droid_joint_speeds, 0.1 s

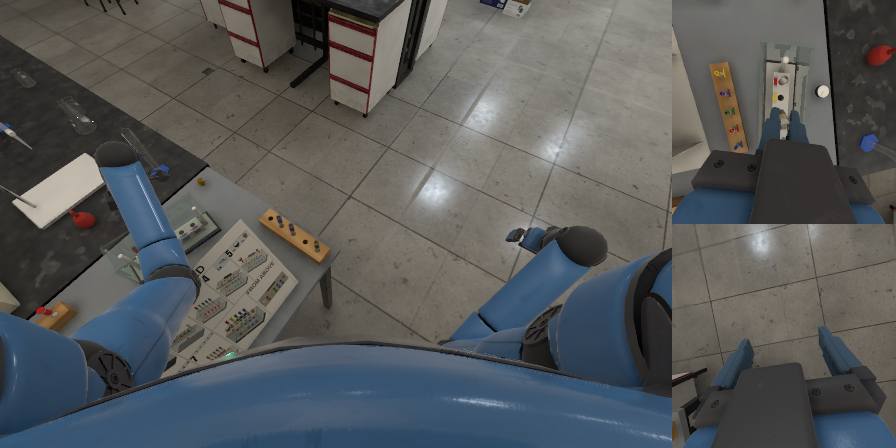R joints 52 -1 125 6 -96 -11, 357 -529 225, 37 -30 -88, -63 -78 0, 94. L joints 26 29 82 -24 -108 89, 509 526 217, -15 35 -92, 84 54 7, 14. Torso joints 827. Base. Camera 95 -4 885, 48 -3 -88, -6 -100 0

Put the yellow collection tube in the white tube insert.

[0.01, 0.00, -0.01, 0.01, 0.00, -0.01, 0.00, 0.16, 0.20, -0.87, 0.07, 0.35, 0.35, 1.00, 0.000, 0.000, 0.000, 0.00]
